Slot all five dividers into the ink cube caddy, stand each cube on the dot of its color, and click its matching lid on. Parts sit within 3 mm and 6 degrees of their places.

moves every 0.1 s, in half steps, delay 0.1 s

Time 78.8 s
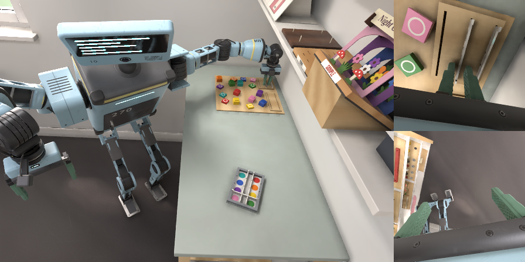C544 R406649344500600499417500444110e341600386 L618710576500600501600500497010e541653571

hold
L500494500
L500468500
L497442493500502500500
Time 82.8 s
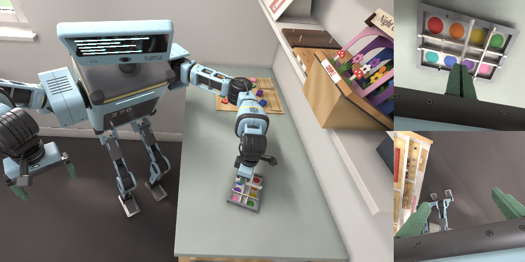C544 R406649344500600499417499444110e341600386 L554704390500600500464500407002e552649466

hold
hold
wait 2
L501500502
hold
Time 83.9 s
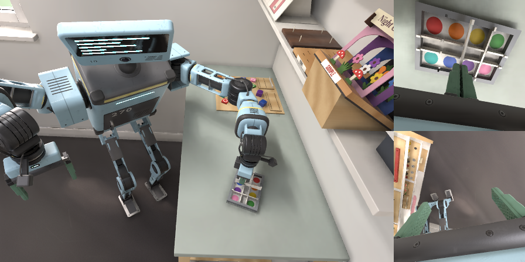C544 R406649344500600499417500444110e341600386 L554705390500600500464500407002e552650467

L500516500
L498516501
L500512500
L500510500
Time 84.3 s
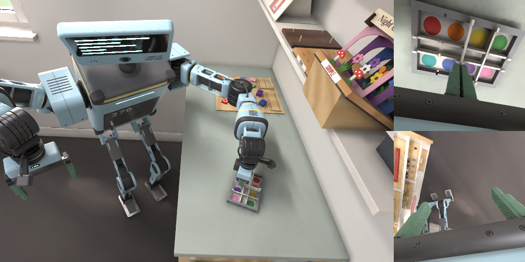C544 R406649344500600499417500444110e341600386 L554708390501600499464500407002e552651467

hold
hold
hold
L501502502501502502500
L502502504
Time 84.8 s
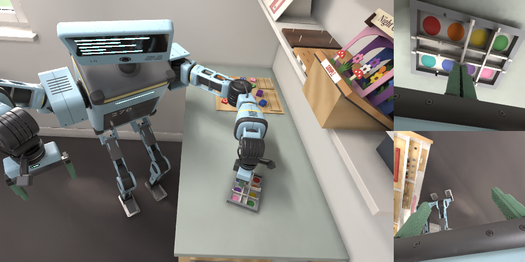C544 R406649344500600499417500444110e341600386 L554708390501600499464500407002e552651467

L502502506
L502504506502502499500
L502504504502504499500
hold
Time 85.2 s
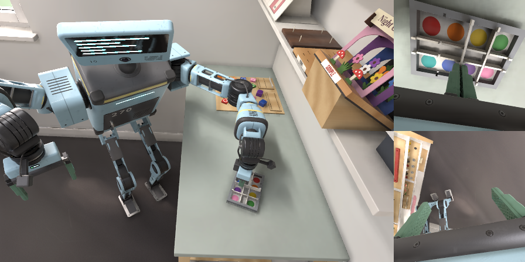C544 R406649344500600499417500444110e341600386 L554708390501600499463499407002e553652467

L502504504503498501500
L501504502503492501500
L503506501502496499500
L503508501502502499500
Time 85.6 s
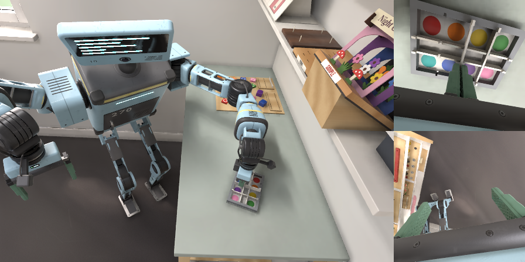C544 R406649344500600499417500444110e341600386 L554708390500600499465500406002e552652467

L503506501
hold
hold
L503512501
L503518501501500502512
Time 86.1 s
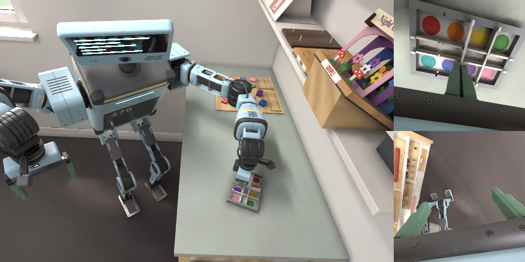C544 R406649344500600499417500444110e341600386 L554709390501600500463500407002e552652466

hold
hold
hold
L500494500
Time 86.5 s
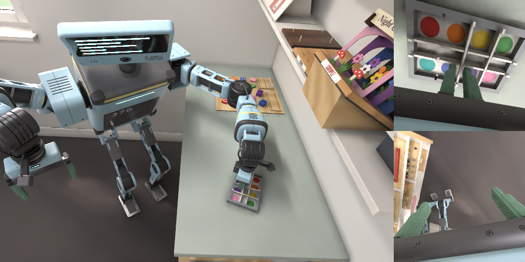C544 R406649344500600499417499444110e341600386 L555711390500600500463500407014e552653466

L500472500
L502450506500498500510
L516450539499488498500
L532466578500478500500
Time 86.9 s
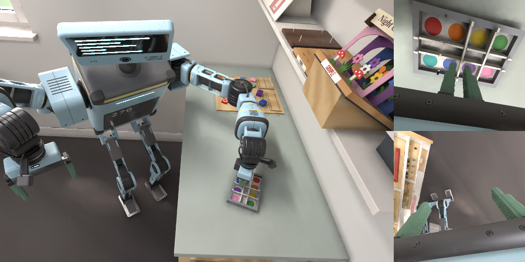C544 R406649344500600499417500444110e341600386 L555706390500600500464500407016e553650467

L541480595500472500500
L541488600500470500500e539488601
L541492600500470500500
L540494598501470502500
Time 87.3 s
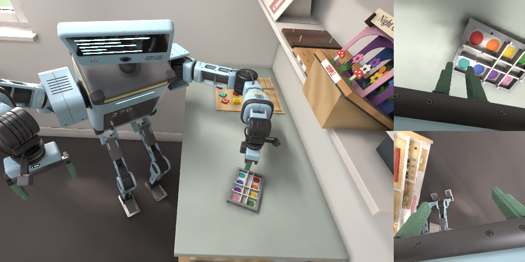C544 R406649344500600499417500444110e341599386 L562700410501600499483500401024e562647486

L541496600503470501500
L540496598502472499500
L540496598500472500500
L540498598500470500500
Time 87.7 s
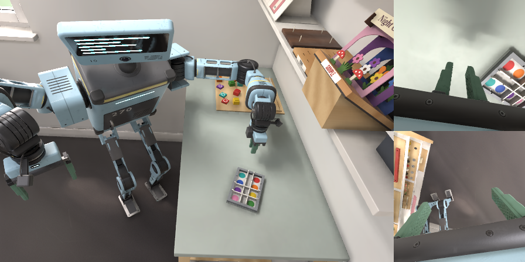C544 R406649344500600499417500444110e341599386 L571699431501600500505500400024e566648508

L540498598501470502500
L538498599503472501500
L539498601502472499500
L540500598500472500500
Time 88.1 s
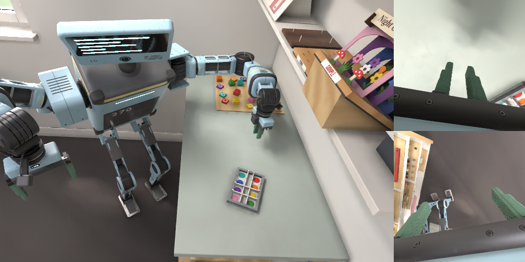C544 R406649344500600499417500444110e341599386 L579698453500600500527500404024e564649528

L540500598500470500500
L540500598500470500500
L540500598500472500500
L540500598500472500500
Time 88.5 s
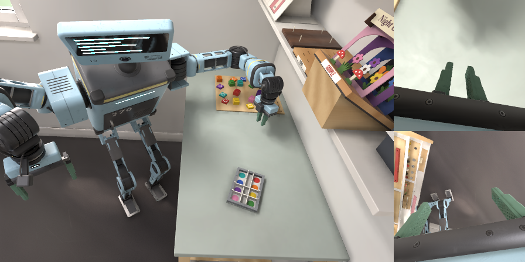C544 R406649344500600499417500444110e341599386 L588698475501600500548499412024e558649546

L539500601502470499500
L538500599502470499500e471508551
L541500600500470500500e471510546
L538502599500472500500e472508542
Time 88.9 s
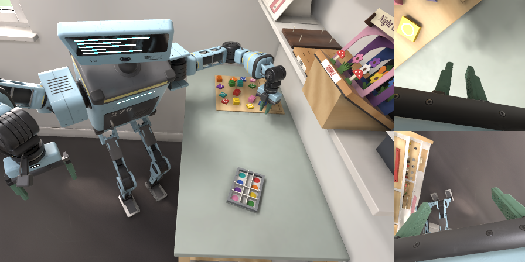C544 R406649344500600499417500444110e341600386 L596698497501600500567499425024e551650559

L538502597500472500500e475502534
L539502596500470500500e479504528
L540502598500470500500e481504523
L538504599500472500500e485504517
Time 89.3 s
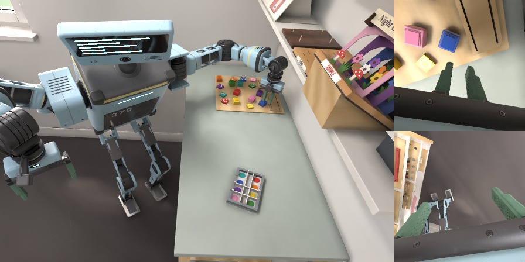C544 R406649344500600499417500444110e341600386 L605698519500600500582499442024e545651567

L538504599500472500500
L540504598502470499500
L539504596502470499500
L539506596500472500500
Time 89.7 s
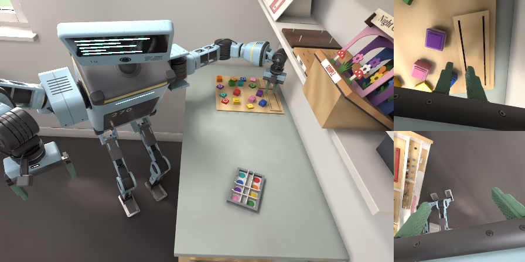C544 R406649344500600499417500444110e341600386 L613699541500600500592500462024e543652569

L539508596500472500500
L538508593502472499500
L535508585501474497500
L532510573501478497500
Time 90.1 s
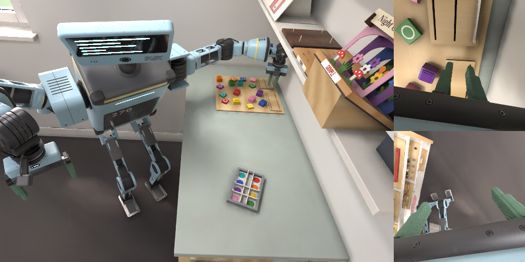C544 R406649344500600499417500444110e341600386 L622701563500600500599500483024e545651566

L525514555502484499500
L517518536500490500500
L511514517502494499500
hold
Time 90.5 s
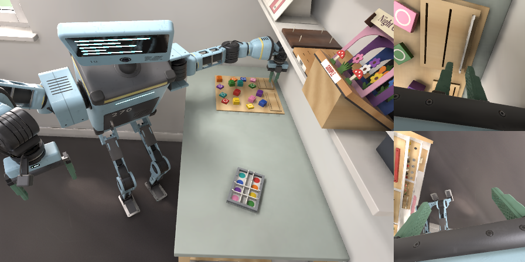C544 R406649344500600499417500444110e341600386 L627703576500600500600500496024e552650558

L502500499
hold
hold
hold
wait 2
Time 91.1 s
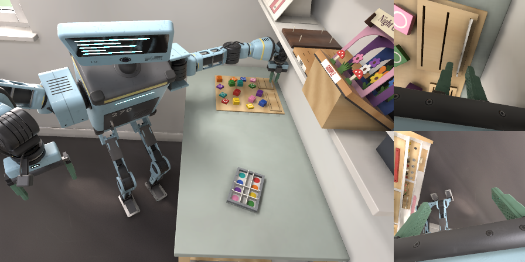C544 R406649344500600499417500444110e341600386 L627704576501600501600499497024e553650557

L502500499
hold
hold
hold
L501514502
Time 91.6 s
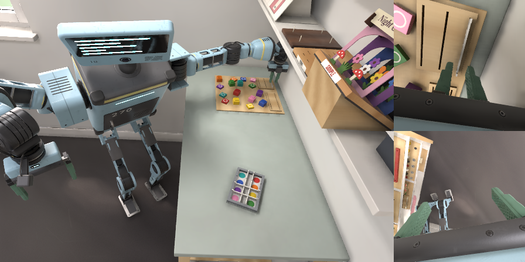C544 R406649344500600499417500444110e341600386 L628704576501600501600500497024e553650556

L501526502
L501528502
L501520502
L501512502
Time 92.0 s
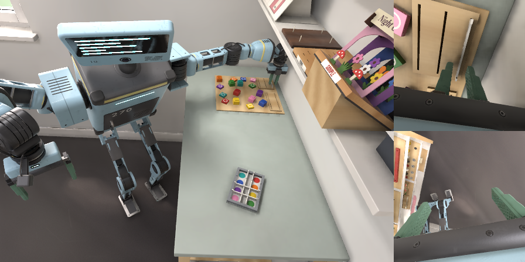C544 R406649344500600499417500444110e341600386 L628708576500600501600500497024e553651556

L500504500
hold
L500498500499498498476
hold
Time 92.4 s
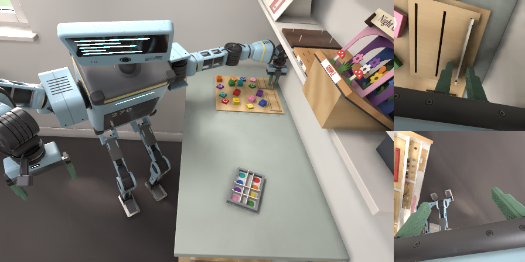C544 R406649344500600499417500444110e341600386 L628710576500600501600500497024e554651555

L498500501500500500500
hold
L500496500
L502468499
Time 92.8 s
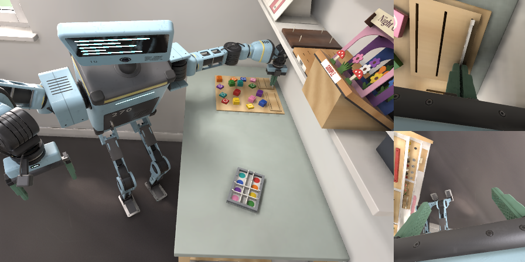C544 R406649344500600499417500444110e341600386 L628710577501600501600499497002e553651556

L500442494498500501500
L492450475498496501500
L484472457501492502500e472504542
L481484447501490502500e472510542
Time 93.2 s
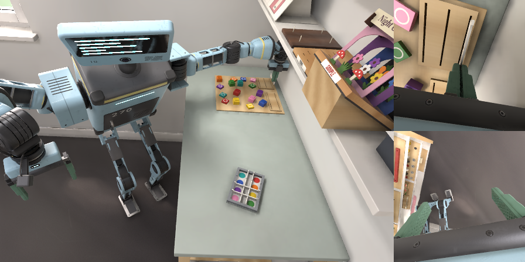C544 R406649344500600499417500444110e341600386 L627701574501600500600499499002e552650558

L477486434500486500500
L471488414500482500500
L468492401501480502500
L466492397499480503500
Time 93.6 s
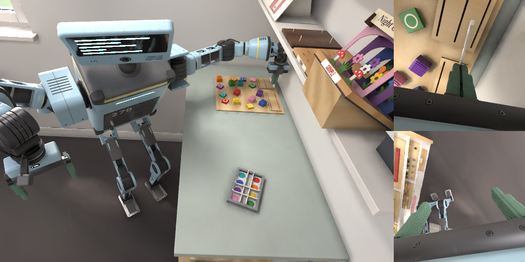C544 R406649344500600499417499444110e341600386 L622698559501600501600499509002e546651566

L466494397498480501500
L466496397498480501500e505504496
L467498394498480501500e513504488
L467498394498480501500e516500481
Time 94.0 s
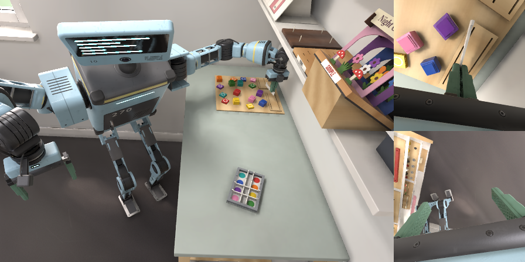C544 R406649344500600499417499444110e341600386 L615697536501600501597499524002e545651567

L468498396500480500500e521496476
L466498397501480502500e524496469
L466498395498480501500e526496463
L466500395498480501500
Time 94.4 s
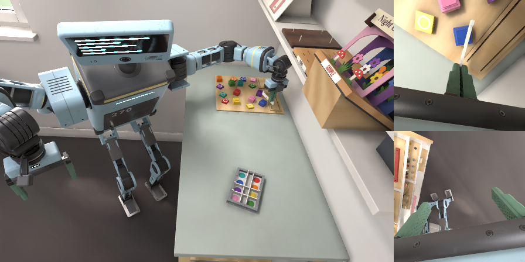C544 R406649344500600499417499444110e341600386 L608696513501600501592499539002e549651562

L467500399500480500500
L467500399500480500500
L466500397500480500500
L466500397500480500500
